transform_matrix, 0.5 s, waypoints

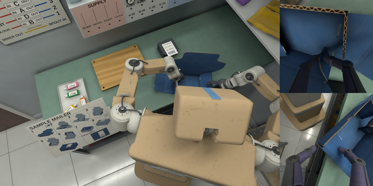R 428 -146 62, -3 41 -91, 53 78 33, 60, tips 0 -36 146, 0 41 147. L 470 75 37, 34 -20 -92, -29 91 -31, 0, tips 0 -2 138, 0 -12 148. Base. Camera -126 131 1173, 35 14 -93, 27 -96 -4
right matrix: -0.847 0.531 -0.028 0.428 0.474 0.778 0.411 -0.146 0.241 0.335 -0.911 0.062; gripper: 0.060; thumb: 0.000 -0.036 0.146; index: 0.000 0.041 0.147
left matrix: -0.896 -0.289 0.338 0.470 -0.369 0.907 -0.202 0.075 -0.248 -0.306 -0.919 0.037; gripper: 0.000; thumb: 0.000 -0.002 0.138; index: 0.000 -0.012 0.148
base: 0.000 0.000 0.000

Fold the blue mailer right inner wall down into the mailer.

right matrix: -0.952 0.227 0.204 0.428 0.286 0.899 0.331 -0.140 -0.108 0.374 -0.921 0.059; gripper: 0.052; thumb: 0.000 -0.026 0.146; index: 0.000 0.041 0.146
left matrix: -0.904 -0.287 0.318 0.467 -0.357 0.915 -0.189 0.077 -0.237 -0.284 -0.929 0.022; thumb: 0.000 -0.021 0.127; index: 0.000 0.038 0.110
